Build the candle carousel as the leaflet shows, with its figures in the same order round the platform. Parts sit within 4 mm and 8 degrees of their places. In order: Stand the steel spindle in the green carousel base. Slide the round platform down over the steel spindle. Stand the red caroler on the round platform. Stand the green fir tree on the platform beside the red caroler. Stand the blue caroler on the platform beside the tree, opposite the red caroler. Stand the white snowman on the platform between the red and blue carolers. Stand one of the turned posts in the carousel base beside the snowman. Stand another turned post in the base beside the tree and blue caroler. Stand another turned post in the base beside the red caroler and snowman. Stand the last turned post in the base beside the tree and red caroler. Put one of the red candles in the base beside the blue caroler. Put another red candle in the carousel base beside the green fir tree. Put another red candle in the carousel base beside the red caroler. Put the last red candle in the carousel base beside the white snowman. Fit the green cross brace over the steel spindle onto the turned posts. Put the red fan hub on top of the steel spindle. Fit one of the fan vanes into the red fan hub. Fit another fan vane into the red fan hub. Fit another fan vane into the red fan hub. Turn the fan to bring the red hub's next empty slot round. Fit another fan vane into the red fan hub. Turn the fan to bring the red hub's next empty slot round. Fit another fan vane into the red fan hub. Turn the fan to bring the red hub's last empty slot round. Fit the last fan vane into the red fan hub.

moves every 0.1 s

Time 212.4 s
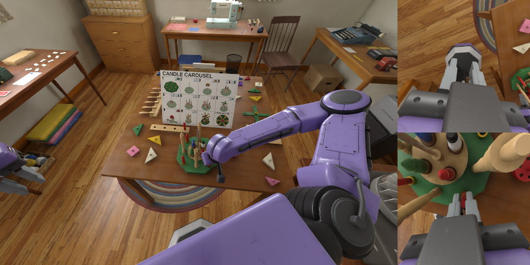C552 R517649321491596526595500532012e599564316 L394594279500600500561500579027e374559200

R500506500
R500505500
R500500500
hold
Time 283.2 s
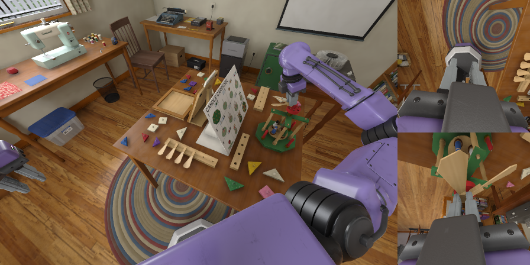C552 R607602369543590499493504600011e619566298 L393594281500600500561500579027e372559204

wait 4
R500502503
hold
R500502503
hold
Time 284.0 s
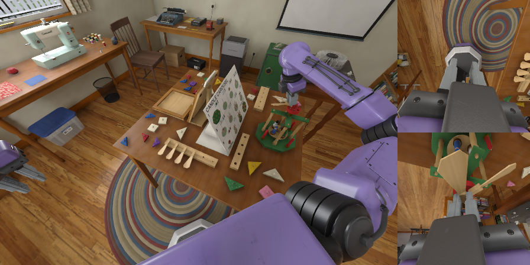C552 R607602370543590499493504600011e619566298 L393594281500600500561500579027e372559204

hold
R500503502
R500505502
R500507502501500500500
R500508502
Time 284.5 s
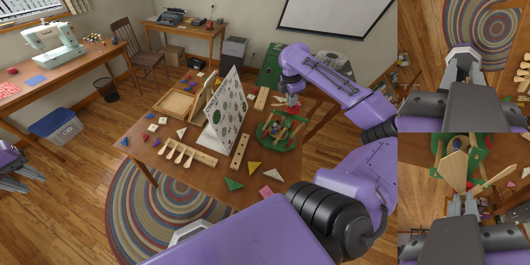C552 R607602370543590499493504600011e619566298 L393594281500600500561500579027e372559204

R500509502
R500509501
R501509501
R500510501
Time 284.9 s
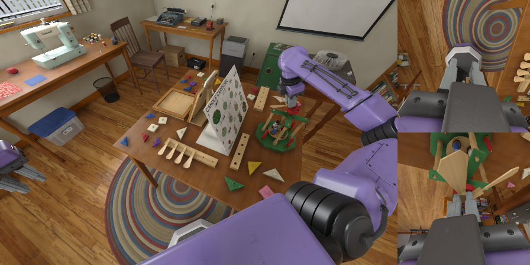C552 R607605370543590500493503600011e619567297 L393594281500600500561500579027e372559204

R500510502
R500509502
R500507502
hold
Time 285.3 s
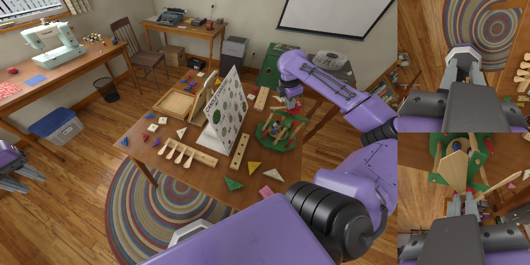C552 R607607369543590500494503600011e619567297 L393594281500600500561500579027e372559204

hold
hold
R500502502500499500510
R500502502500499500505
hold
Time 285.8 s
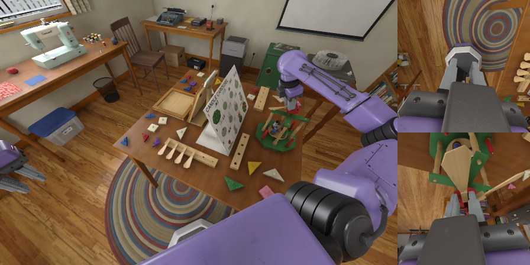C552 R607607369543590500493503600016e620568297 L393594281500600500561500579027e372559204

hold
R499501502
R499496502
R498490502
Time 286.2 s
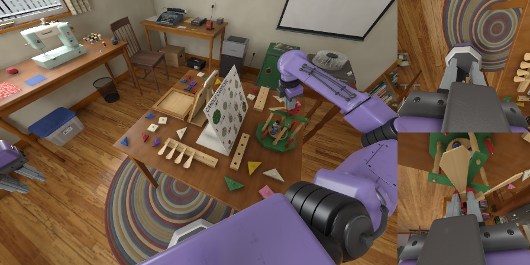C552 R607607369543590500493503600016e620568297 L393594281500600500561500579027e372559204

R492484499500495500500
R481481495500490500500
R464485488500486499500
R449491483500485499500
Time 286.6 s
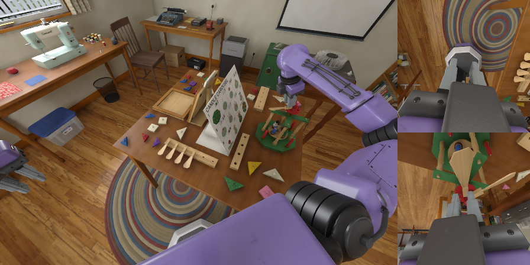C552 R603601368543590504485503599016e620567296 L393594281500600500561500579027e372559204

R439499478500486499500
R434505476500488500500
R432510475500488500500
R431513474500488500500
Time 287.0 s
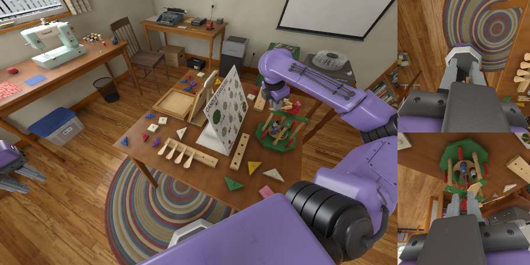C552 R583601360543590511470502596016e618564299 L393594281500600500561500579027e372559204

R431515473500487500500
R431515473500488500500e483484519
R431515474500488500500e477482523
R430515474499489501500e471480526
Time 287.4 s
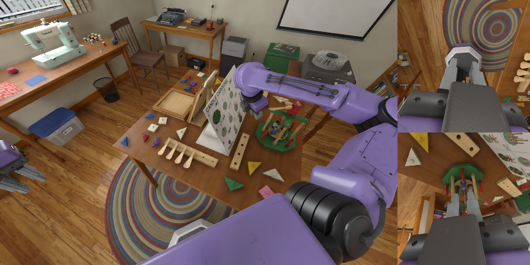C552 R565604353542589517459502591016e612558306 L393594281500600500561500579027e372559204

R430515475499489501500e465478528
R429515476500488501500e459478529
R428514478500487501500e453479529
R427515480500486501500e448482528
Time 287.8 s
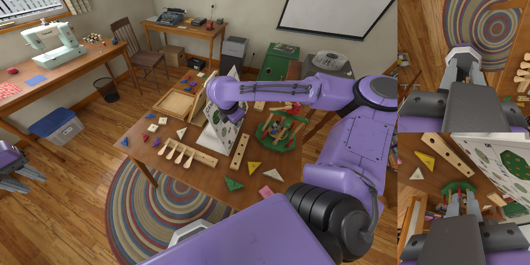C552 R540608345540589523447502585016e599552316 L393594281500600500561500579027e372559204

R426515483500485501500e443486527
R426516487500483501500e440490524
R426518492500482501500e440498522
R428524497501481501500e441508520
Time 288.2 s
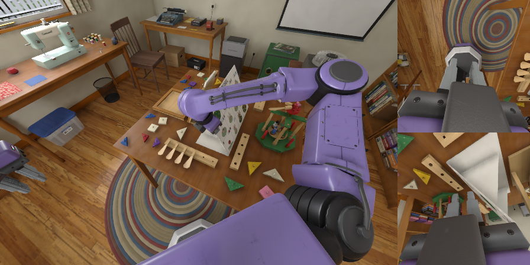C552 R521612340536589529435502576016e580548324 L393594281500600500561500579027e372559204

R437537500501481501500e450521518
R448551501501482501510e458530515
R464562502500483501500e472539512
R477568502500485501500e484544509
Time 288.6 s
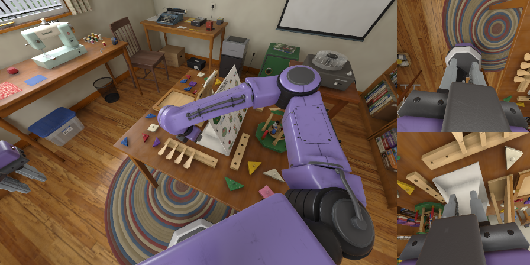C552 R501625340529588537420501560026e565556330 L393594281500600500561500579027e373559204

R488566502500487502500e494542506
R494559501501489502500e501535504
R497545501501491501500e503525502
R498532501500494501500e504519501
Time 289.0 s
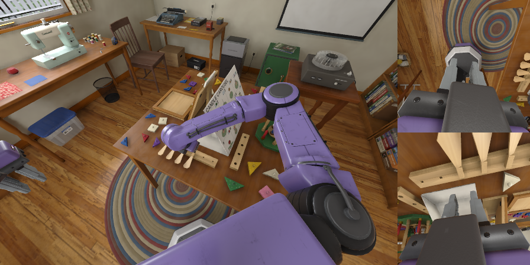C552 R498644340524588541413501550026e562569332 L393595281500600500561500579027e372559204

R499520501500496501500e504510500
Re504505500
hold
hold
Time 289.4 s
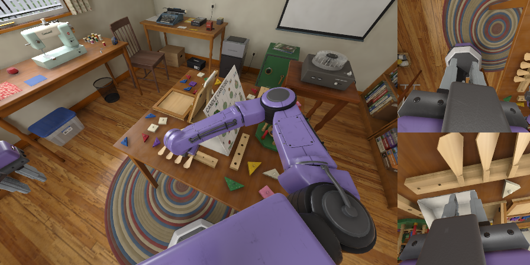C552 R498648340522588541412500547026e563572332 L393594281500600500561500579027e372559204

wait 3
R499502501
R499502500
hold
hold
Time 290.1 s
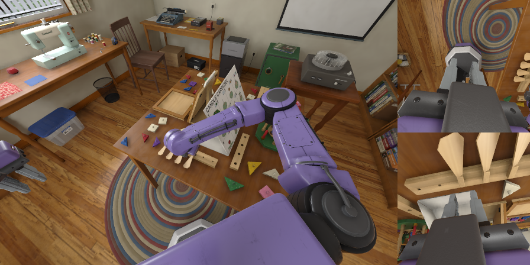C552 R497648340522588541412500547026e563572332 L393594281500600500561500579027e372559204

R499501501
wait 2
R500506501
R500512501
R500521501
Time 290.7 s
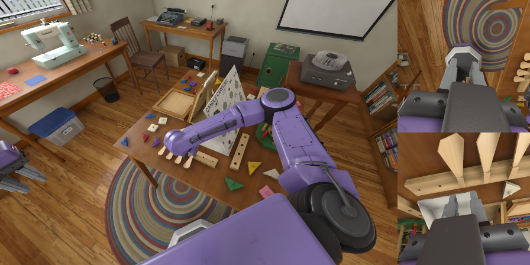C552 R497649340522588541412500547026e563573332 L393594281500600500561500579027e372559204

R500526501
R500525501
R500521501
R500513501
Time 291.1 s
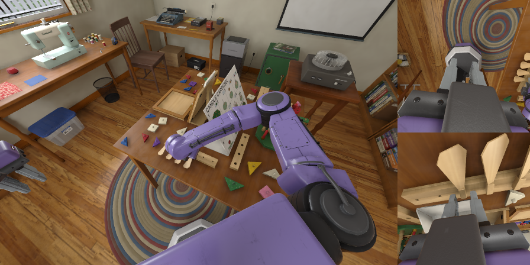C552 R498656340522588541412500547026e561576332 L393594281500600500561500579027e372559204

hold
hold
hold
R499502501500500499480
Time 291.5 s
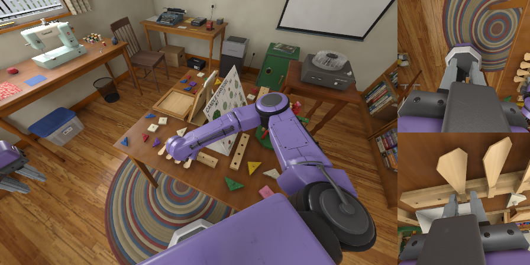C552 R498657340522588541412500547026e561577332 L393594281500600500561500579027e372559204

hold
hold
hold
hold
hold
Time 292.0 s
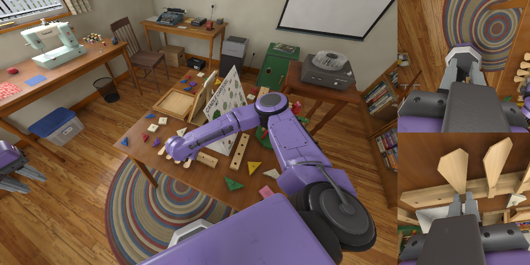C552 R497657340523588542412500547011e560576332 L393594281500600500561500579027e372559204

R500496501e506498500
R500488501
R500474501
R500461501
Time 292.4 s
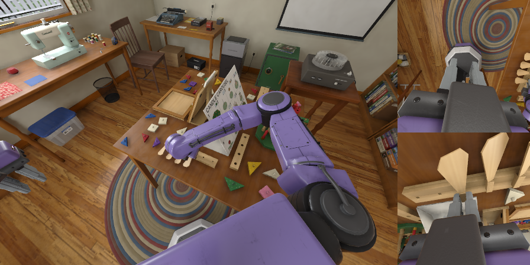C552 R498654340522588542412500547011e561575332 L393594281500600500561500579027e372559204

R501448501499500500500e513467499
R505439501e518463497
R515436502498500500500e528461493
R528438502498499499500e541464490
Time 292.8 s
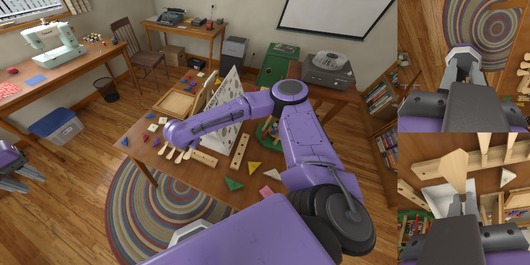C552 R500633340521589541411500546011e566565331 L393594281500600500561500579027e373559204

R542447502
R554456502498500499500
R563467503498500499500
R568475503e576501465
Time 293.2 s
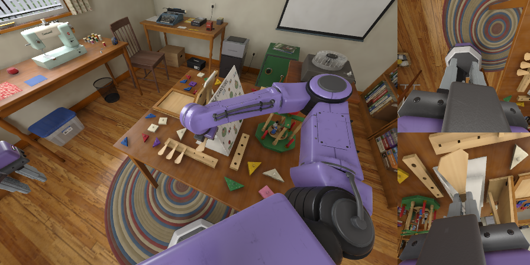C552 R516619340521589540411501546011e584558326 L393595281500600500561500579027e372559204

R572482503498500499500
R573486502
R574489502498500499500
R574490502
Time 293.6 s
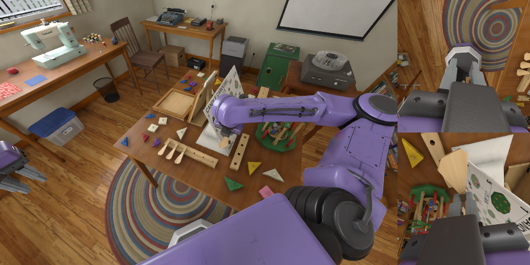C552 R536615341521590538411501545011e607562312 L393595281500600500561500579027e372559204

R573490504
R573490505499500499500
R573490509499500498500
R573490512498500498500
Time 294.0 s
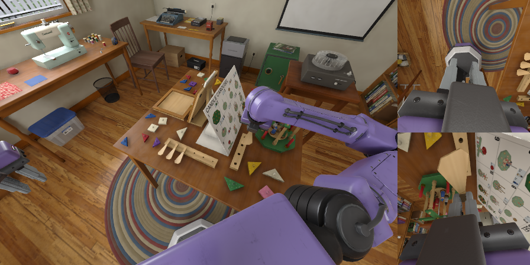C552 R562610342521590537411502545011e623572291 L393595281500600500561500579027e372559204

R573490516
R572490520498500499500
R571490525
R569490529
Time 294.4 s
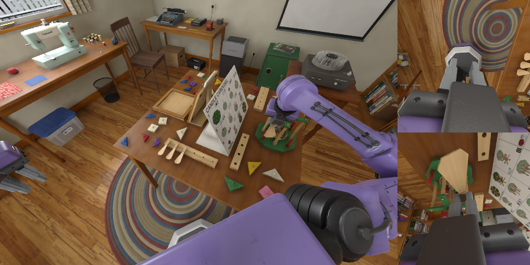C552 R581607347522591536410504544011e628581275 L393595281500600500561500579027e372559204

R566490534499500499500
R563491537
R555492537499500499500
R546494534
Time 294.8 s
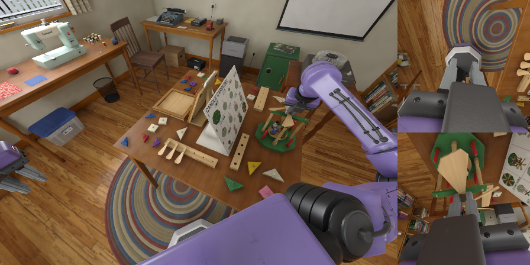C552 R603603358522591534410505544011e628584273 L393595281500600500561500579027e372559204

R534496527
R523497520500500499500
R513498513
hold
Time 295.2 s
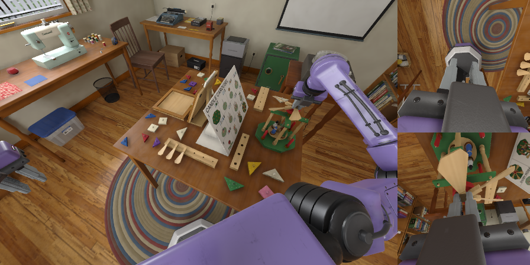C552 R610602364522591534410505544011e627583275 L393595281500600500561500579027e372559204

R502501504
hold
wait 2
R500504502
R500506502499501501500
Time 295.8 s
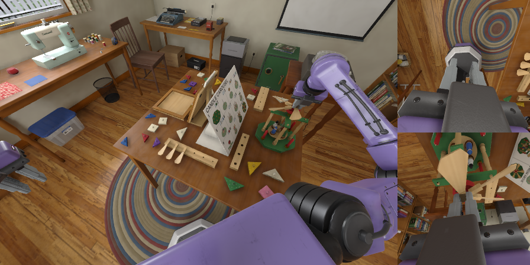C552 R610602365522591534410505544011e627582276 L393595281500600500561500579027e372559204

R500507502499502502500
R500508502
R500508502
R500509502
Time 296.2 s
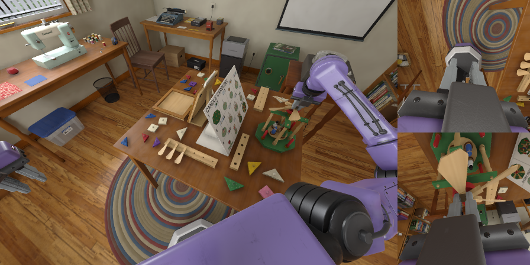C552 R611603365522592533411504546011e627583276 L393595281500600500561500579027e372559204

R500509501
R500509501
R500509501
R500508501
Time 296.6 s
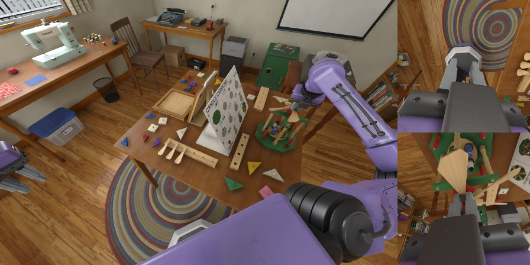C552 R611606365521592533411504546011e627583275 L393595281500600500561500579027e372559204

hold
hold
hold
hold
R499501502501505500500
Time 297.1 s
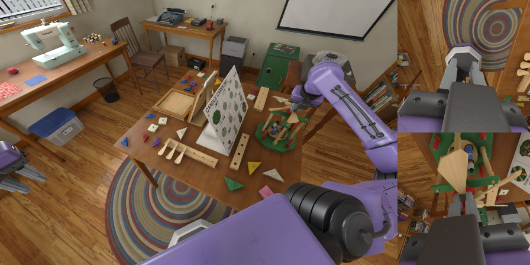C552 R611607365521592533411504546011e628584274 L393595281500600500561500579027e372559204

R498501502501509501500
R497501503501515502500
R496501504501519502500
R496501504502522502500
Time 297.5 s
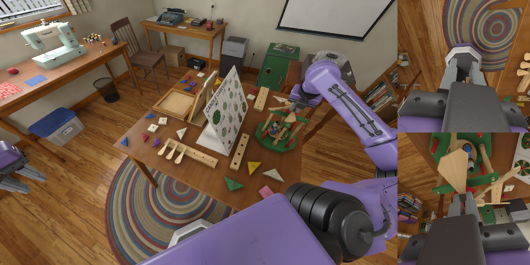C552 R610607365524592531418502557011e627582276 L393595281500600500561500579027e372559204

R496501504502523501500
R496501505502524501500
R496501505501524500500
R496502506500524500500
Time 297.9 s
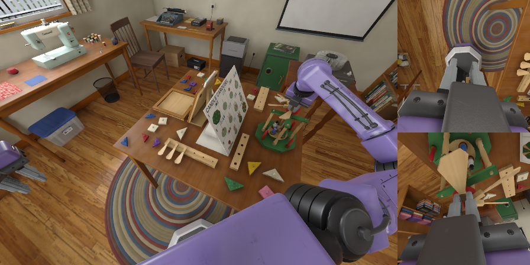C552 R609607366530592527433500574011e627578281 L393595281500600500561500579027e372559204

R497502505500524500500
R497502505500524500500
R497501506500524500500
R497501506500524500500
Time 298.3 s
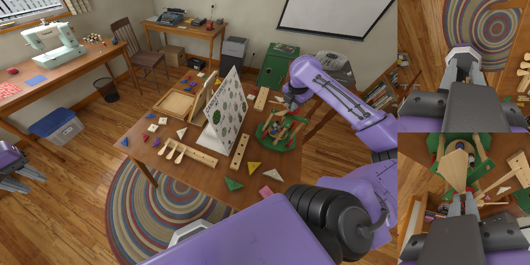C552 R608607367536592517457500590011e625574287 L393595281500600500561500579027e372559204

R498501506500524500500
R498501506500523500500
R499502506500523500500
R499502506499521500500
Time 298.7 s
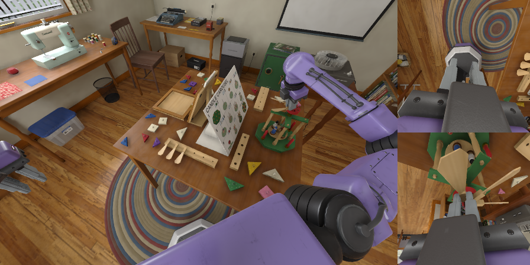C552 R608607368539592509478500598011e622571292 L393595281500600500561500579027e372559204

R499501505500517500500
R499501504500511500500
hold
hold
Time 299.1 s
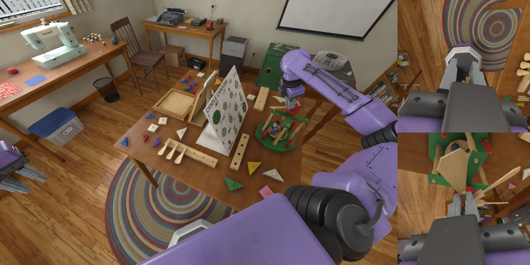C552 R608607369540592502496500600011e620569296 L393595281500600500561500579027e372559204

hold
hold
R500502502500501500510
R500502502500501500505
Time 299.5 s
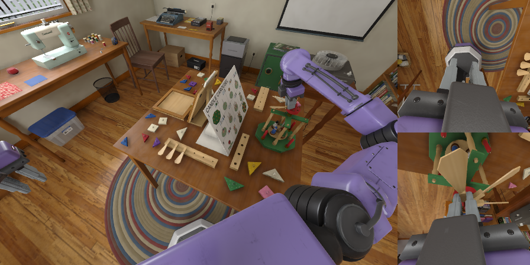C552 R608607370540592501497500600021e620569296 L393595281500600500561500579027e372559204

R500501502
R500496501
R499488501499498500500
R494479498499494499500
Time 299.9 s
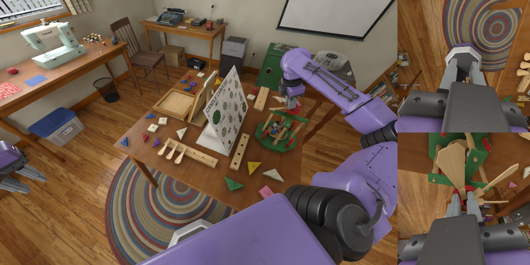C552 R608605369540592501497500600016e620569296 L393595281500600500561500579027e372559204

R487474493500489499500
R473479482500485499500
R461490472500483499500
R450503464500484499500
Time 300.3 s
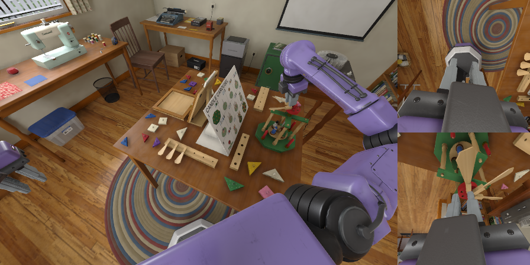C552 R601598365540591507484500599016e621569294 L393595281500600500561500579027e372559204

R446515460500486499500
R443523458499487499500
R443528458499487499500
R442530459499486499500
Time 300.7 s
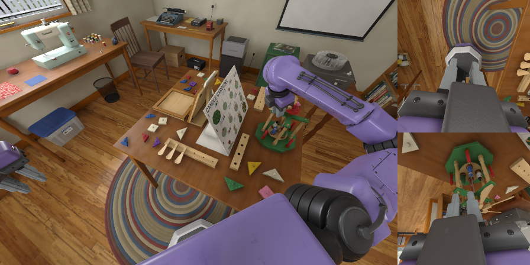C552 R586602354540591513470500596016e622571292 L393595281500600500561500579027e372559204

R441531461499486499500
R438532465499485500500
R436533470499485500500
R433533475500484500500e475489535
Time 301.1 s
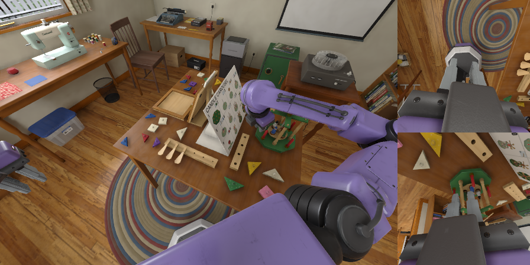C552 R565612341539590520454500589016e619568298 L393595281500600500561500579027e372559204

R431533480500484500500
R429533486500484500500
R428533492500484500500
R428533498500485501500
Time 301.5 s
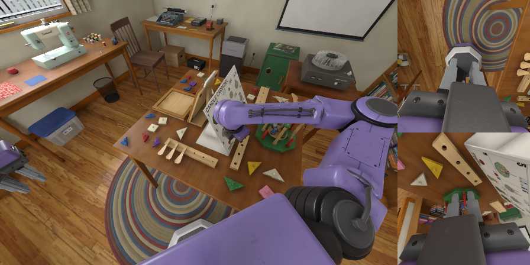C552 R544621336537589527440501580016e606564313 L393594281500600500561500579027e372559204

R427533503500485501500e439502542
R427532508500485501500e438508536
R427532512500485501500e436513530
R427532515500486501500e436516525 Le500504493
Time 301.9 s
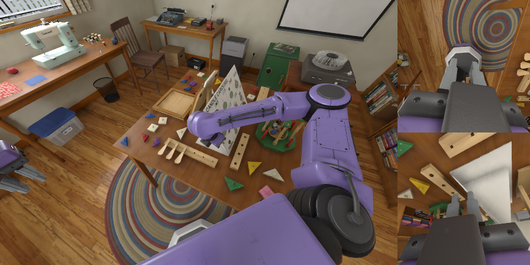C552 R522630338532589532428501570016e586565326 L393594281500600500561500579027e372559204

R427531517500488501500e435519519
R428532517501488501500e437521514
R430533516501488501500e441525508 Le500503495
R437532515501487501500e450524504
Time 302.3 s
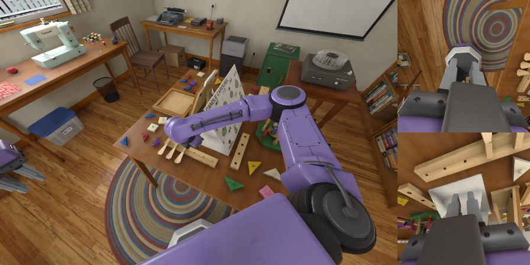C552 R500639343529589536420501560016e565571332 L393594281500600500561500579027e372559204

R448530513501487501510e461524500 Le500501493
R464524509501488501500
R478517506501491501500
R489511503500494501500
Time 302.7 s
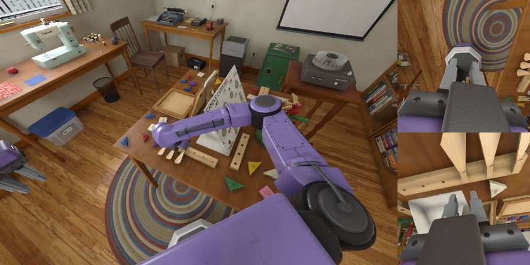C552 R487647346524588540413501550026e555579332 L393594281500600500561500579027e372559204

hold
hold
hold
hold
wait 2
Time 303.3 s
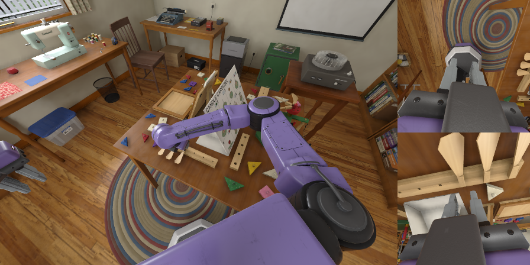C552 R486648346522589541412500547026e554580331 L393594281500600500561500579027e372559204

hold
R499507501
R500512501501499500500
R500521501
R500526501e499513498
